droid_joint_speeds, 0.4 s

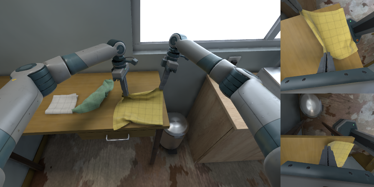R joints 68 22 -64 59 87 -101 -53, 681 -156 908, -32 26 -91, -94 0 33, 2. L joints 75 16 -82 70 89 -91 -52, 651 50 899, -23 -11 -97, -95 26 20, 3. Torso joints 765. Base. Head -3 49. Camera 136 -5 1487, 65 -3 -76, -5 -100 0

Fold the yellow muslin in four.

[0.01, -0.03, -0.01, -0.08, -0.01, 0.00, -0.05, 1.00, 0.00, -0.03, 0.00, -0.10, 0.01, -0.02, -0.06, 0.95, 0.000, 0.000, 0.000, 0.000, 0.00, 0.00]
